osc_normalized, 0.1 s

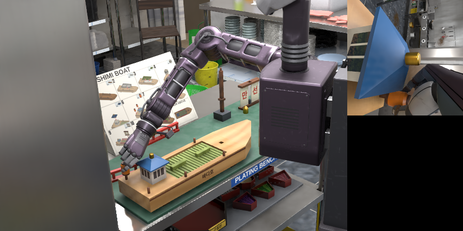R 531 81 939, 58 28 -77, -42 91 1, 12, tips 13 21 105, 12 55 106, 6 37 56, -9 34 50, -18 34 45. Base. Camera -238 1085 1673, 46 -78 -42, -88 -47 -7

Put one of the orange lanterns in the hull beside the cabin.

[0.000, -0.002, -0.014, 0.000, 0.000, 0.000, 1.00, 0.000, 0.000, 0.000, 0.000, 0.000, 0.000, 0.000, 0.000, 0.000, 0.000, 0.000, 0.000, 0.000, 0.000, 0.000, 0.000, 0.000, 0.000]
